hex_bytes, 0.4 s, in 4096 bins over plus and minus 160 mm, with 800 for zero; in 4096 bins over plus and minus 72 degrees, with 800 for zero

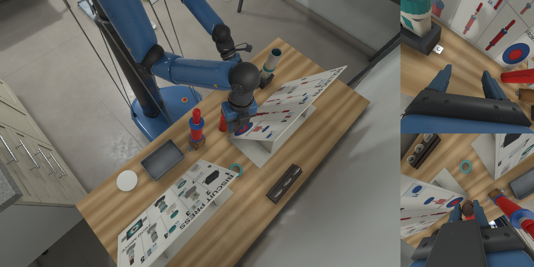R 131 618 270, 9 99 -12, -96 5 -27, 30. L 195 775 556, 44 71 -55, -50 -32 -81, 71. Base. Camera 842, 2 93 37, 100 -2 0

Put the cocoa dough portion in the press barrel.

48239D69687A850627B088008008008008008003F5800800800
